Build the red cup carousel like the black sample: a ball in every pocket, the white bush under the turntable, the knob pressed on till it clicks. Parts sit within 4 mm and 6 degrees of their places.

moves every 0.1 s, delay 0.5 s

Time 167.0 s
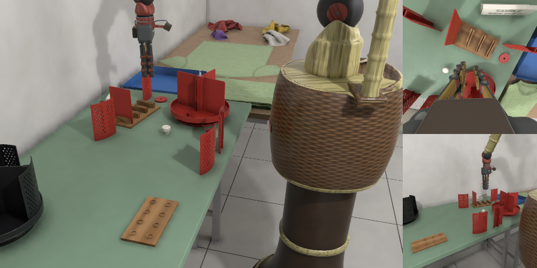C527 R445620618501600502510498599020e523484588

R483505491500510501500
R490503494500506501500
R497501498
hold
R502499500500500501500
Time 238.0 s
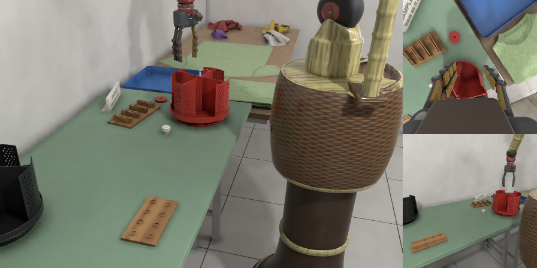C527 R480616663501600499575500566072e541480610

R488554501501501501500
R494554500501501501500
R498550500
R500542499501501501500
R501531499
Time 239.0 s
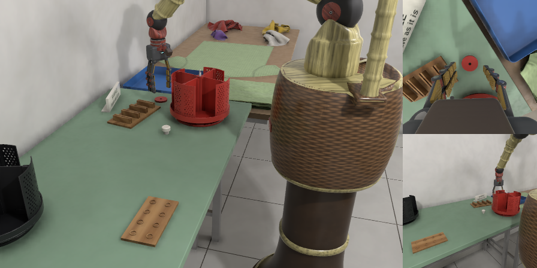C527 R457655667501600499578499563072e520517619

hold
R501504499
R502509499500500501474
R502514498
R501512499
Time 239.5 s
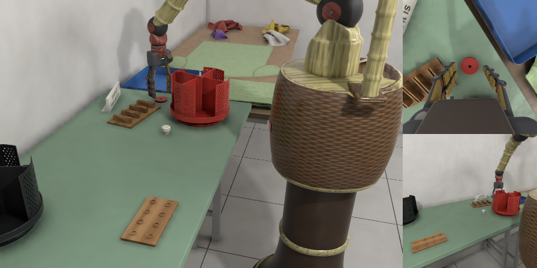C527 R457658667501600500578500563072e520519619

R501508499
hold
hold
hold
hold
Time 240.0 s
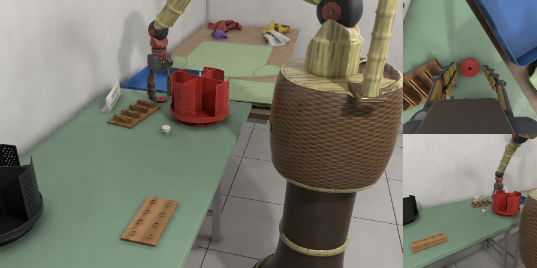C527 R457663667500600499578500563072e519523620

hold
hold
hold
R501492498
R501484498
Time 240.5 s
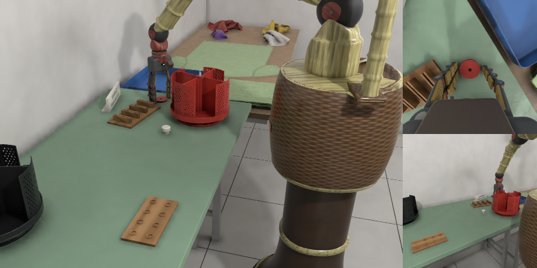C527 R457664667500600500578500563055e519523620

R501468498500500500490
R503455497
R506444495500499500500
R509440492
R513440488500498499500
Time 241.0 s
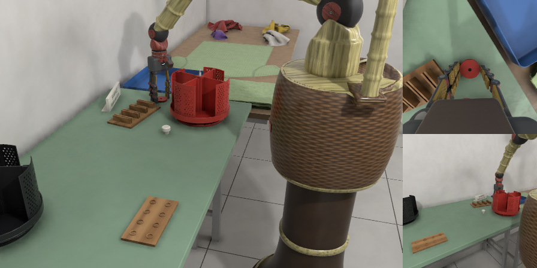C527 R457660667500600500578500563054e520521620

R518442483
R524446477499498499500
R529451472
R535461467499499499500
R540470463
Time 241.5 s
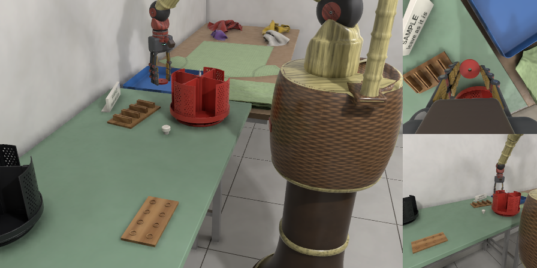C527 R460636664499600500577500564054e526501615

R543479459499498499500
R544484458
R544488458
R543490459500499499500
R537495464
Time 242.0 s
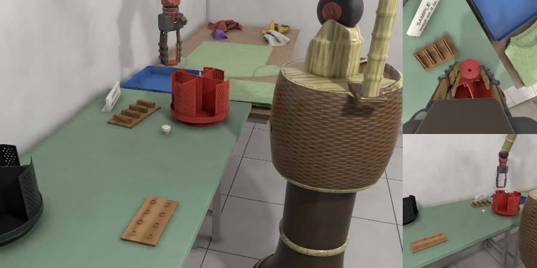C527 R477614649499600500575500566054e539477603

R530499471499499499500
R518505483
R508507493
R502506498
hold
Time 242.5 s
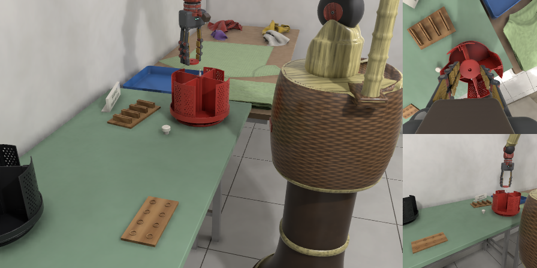C527 R497610630499600501574500568054e553463590

hold
hold
hold
hold
R501501500
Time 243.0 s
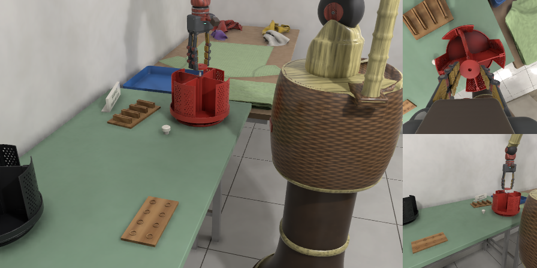C527 R499613627501600499573500568054e554463589

R501504500
R502506499
R501505499
R501505498
R501505498
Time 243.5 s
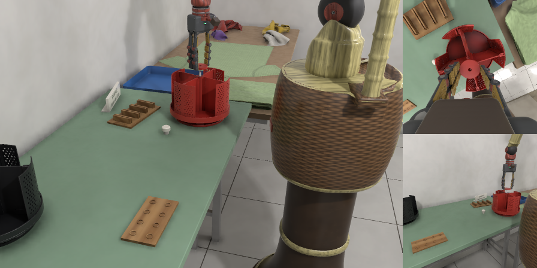C527 R500613627500600499573500568054e554463589

R502508498
R501510499
R501509499
R501505499
hold
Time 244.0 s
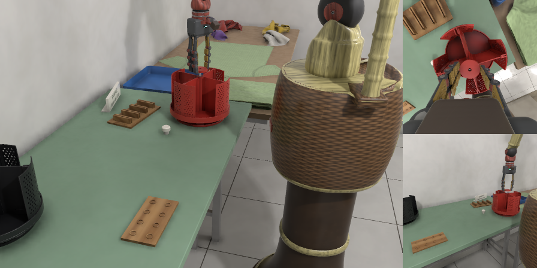C527 R500617627500600499573500568054e552465591

R502499499
hold
hold
hold
hold
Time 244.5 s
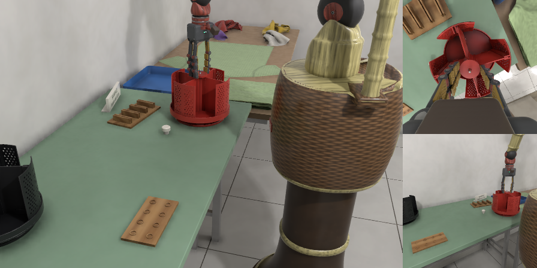C527 R500621627500600499573500568054e550467592

hold
hold
hold
R502498498501500500514
hold
Re493500503
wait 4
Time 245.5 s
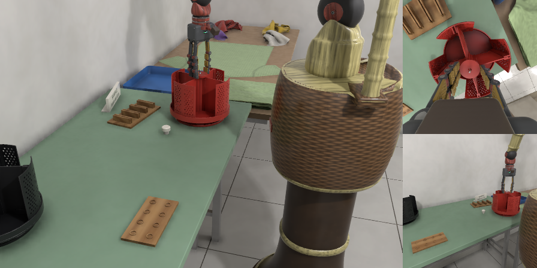C527 R500621627500600500573500568054e551466592

hold
R500495499500500500480
R501490499
R498481495
R495473487
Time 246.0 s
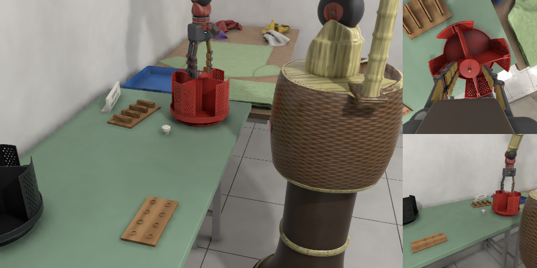C527 R500621627500600500573500568068e550466592

R488473474500501500500
R481484461
R475497452
R471506450499501500500
R470510452499502500500
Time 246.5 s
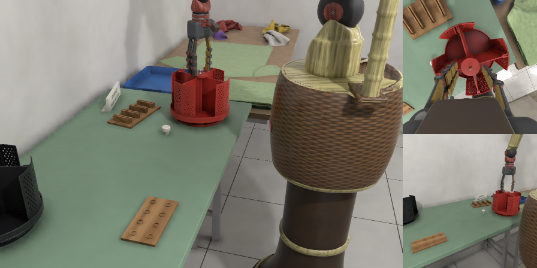C527 R499615625500600500573500568058e553463589

R468511454
R466515460499501501500
R465523469499501501500
R471535479499502501500
R480546488
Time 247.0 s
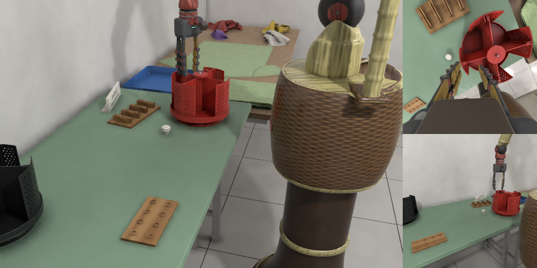C527 R486613603501600501575499566048e547462578

R490553495499501501500
R496555499500501501500
R499550500
R500542500500501501500
R500529500
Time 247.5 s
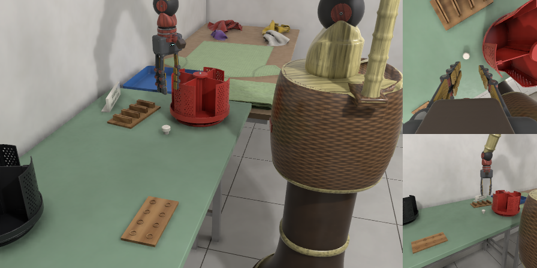C527 R471630589502600500576499564048e531474574

R502519500500501501500
R501510500
hold
hold
hold
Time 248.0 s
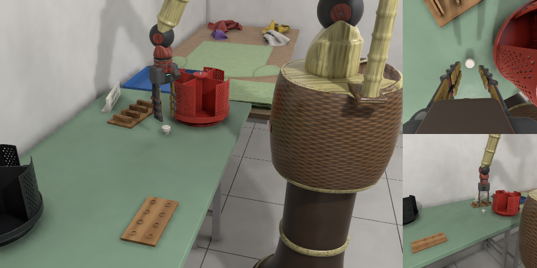C527 R469650588502600500577499563048e519490576

hold
hold
hold
R501499501
hold
R501498501
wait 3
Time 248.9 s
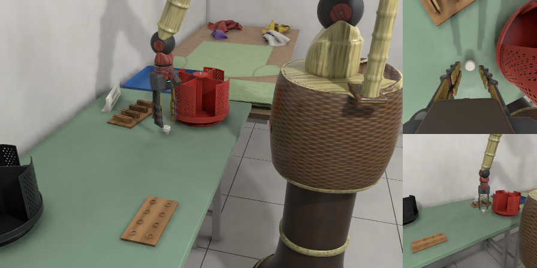C527 R469653588501600500578499563048e518492577

R501502500
R501507500
R501514501
R501517501500500500467
R501515501
R501510500
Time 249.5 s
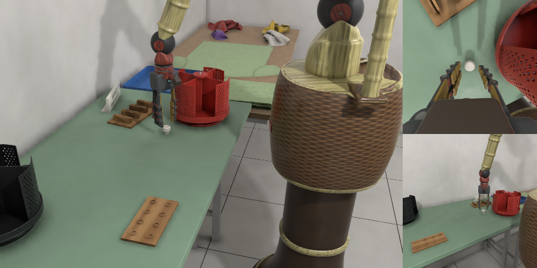C527 R469653589501600500578499563048e518492577

R501504500
hold
hold
hold
hold
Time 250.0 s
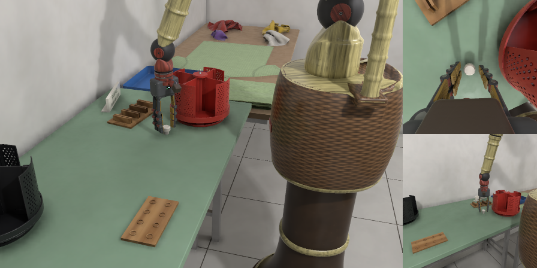C527 R469661589501600500578499563048e515498578

hold
hold
R501493499
R501485499
R501470500
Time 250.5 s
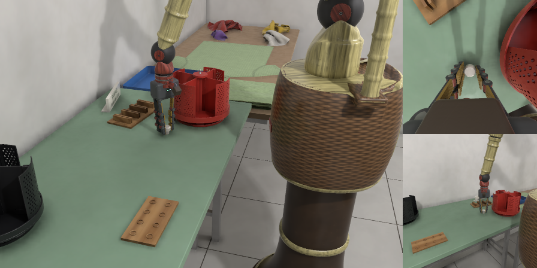C527 R469662589501600500578499563030e515499578

R502458501500499500500
R503448502
R505443502
R507440504499499499500
R510440506499498499500
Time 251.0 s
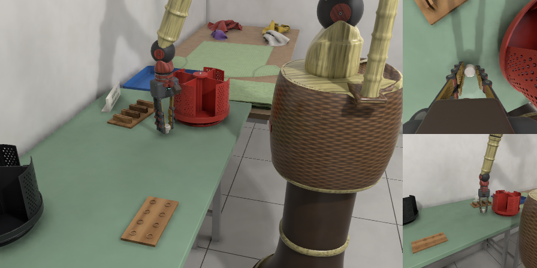C527 R469657589501600500578499563029e517494577

R515444511500498499500
R522448516
R532461525500499499500
R539473533500498499500
R541483541
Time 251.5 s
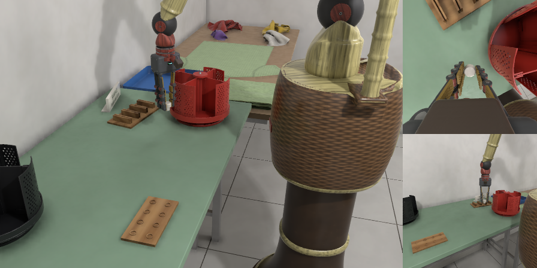C527 R471632590500600500577500564029e531475575

R537485545
R531486548500499499500
R527488548
R521493542501498500500
R517500533
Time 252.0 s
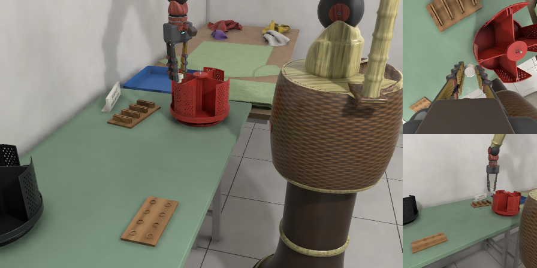C527 R485613601500600500575500567029e549462578

R510506518
R505508507501500499500
R501506500
hold
hold
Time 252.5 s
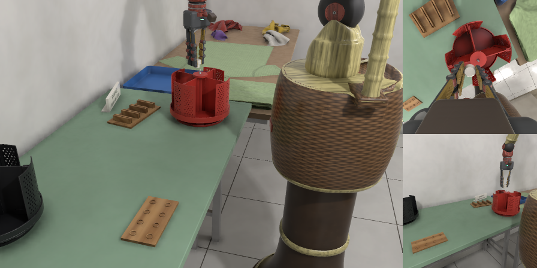C527 R499608625500600499573501568029e556460587

hold
hold
hold
hold
R500498498
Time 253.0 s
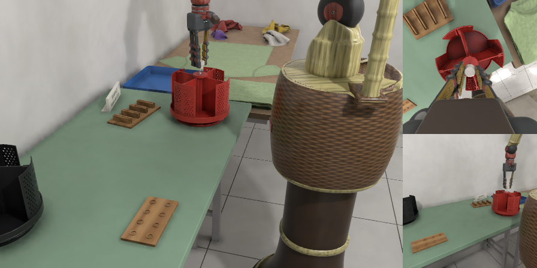C527 R500611627501600500573499568029e555462589

hold
hold
hold
R501501499
R501503499
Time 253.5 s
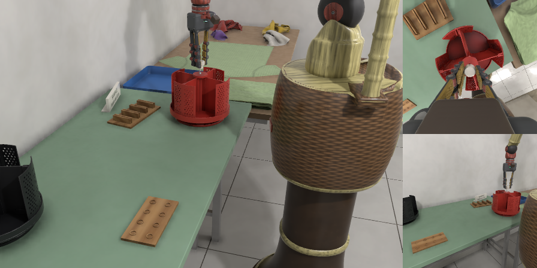C527 R500611627501600500573500568029e555462589

R501504499
R500502499
R501501499
R501501499
hold
hold
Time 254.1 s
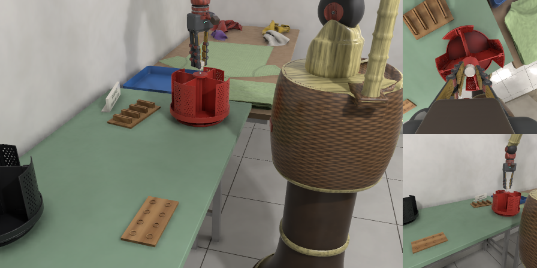C527 R500612627501600500573500568029e554462589

hold
R501502499
R501504499
R501506498
R501505498
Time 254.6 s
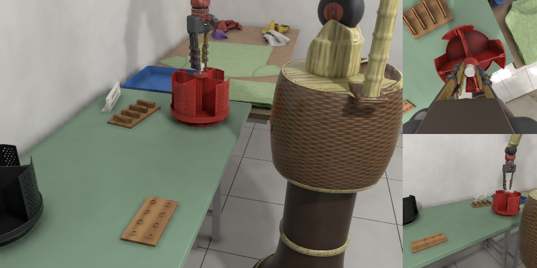C527 R499614627501600500573500568029e553463590

R501506498
R501507498
hold
hold
R501503498
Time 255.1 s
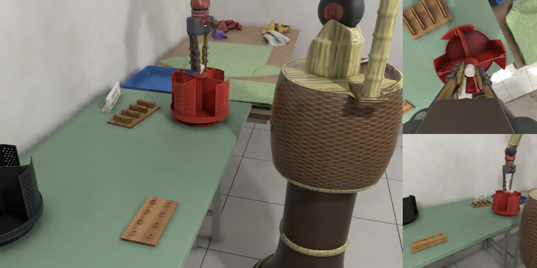C527 R499615627501600500573499568029e552464590

R501501498
R501498498
R501496498
hold
hold
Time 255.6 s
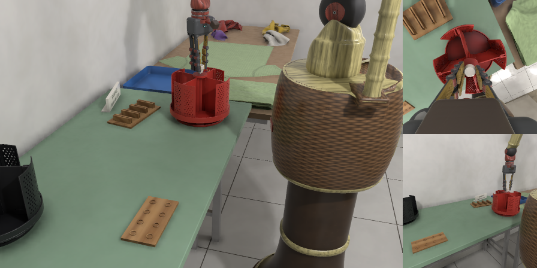C527 R500615627501600500573499568029e552464590

R501497498
R501498498500500501517
hold
hold
hold
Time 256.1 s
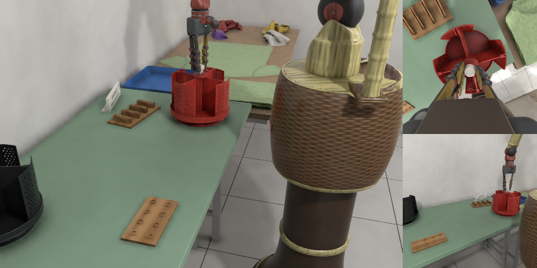C527 R500615627501600500573499568029e553464590

hold
hold
R501498500
R501492499
R501484499
R501470499
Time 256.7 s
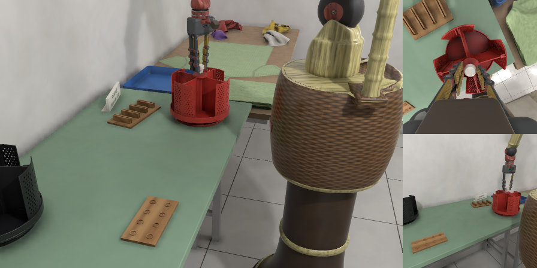C527 R499615627500600500573500568045e553463590

R501459499
R501452499
R502454498
R501464499
R501477499
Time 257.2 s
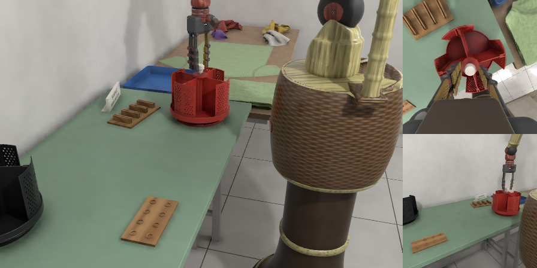C527 R499612627500600500573500568046e556461588

R500489499
hold
hold
hold
R502498499
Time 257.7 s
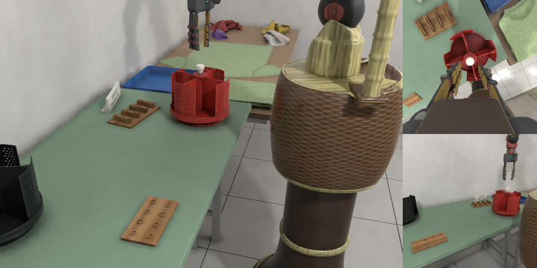C527 R500591627500600500573500568046e565453581

hold
hold
R502498499
hold
hold
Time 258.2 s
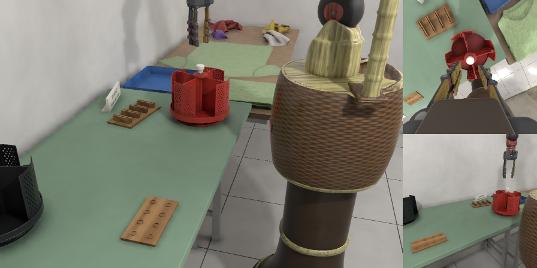C527 R499590627500600500573500568046e565453581

hold
R498498500500503500476
R494499501500507500500
R487504503500512500500
R483510504500516500500
R480515505500519500500
R480516505500520500500
R482517505500520500500
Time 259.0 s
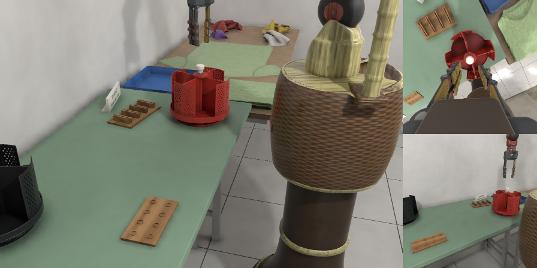C527 R499590627500600500575500566046e564453582

R483516505501520501500
R483517504501520501500
R482517504501519501500
R483518504500519501500
R483518504500520501500
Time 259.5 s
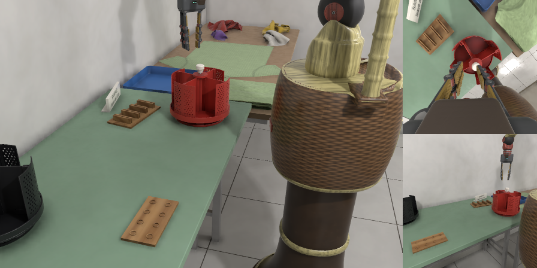C527 R490597630502600499591499541028e554459587

R485519504500520501500
R486520503501519501500
R488520503501518501500
R491519501500517500500
R495514501500513500500
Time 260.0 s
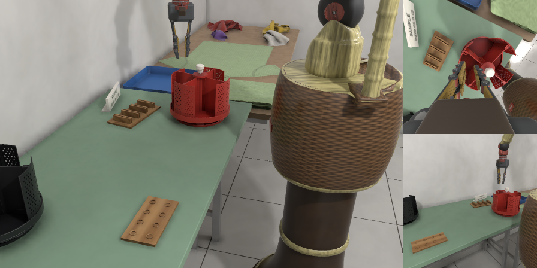C527 R480606633501600499600499508022e545467592

R499509500500509501500
R501503500
hold
R501498499
hold
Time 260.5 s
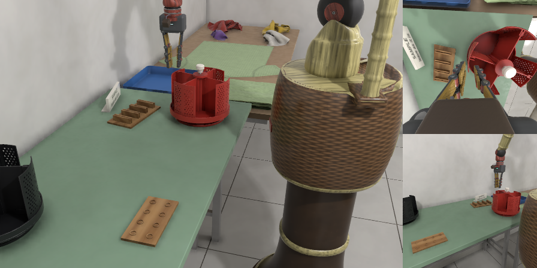C527 R473618635502600499597498475022e537475596

hold
hold
R501503499
R501509499
R501517499
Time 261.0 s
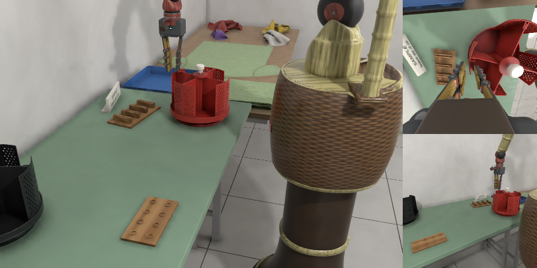C527 R473619635500600499596500471022e537476596

R500521499501500500477
R501520498
R502514498
R501505499
R502501499
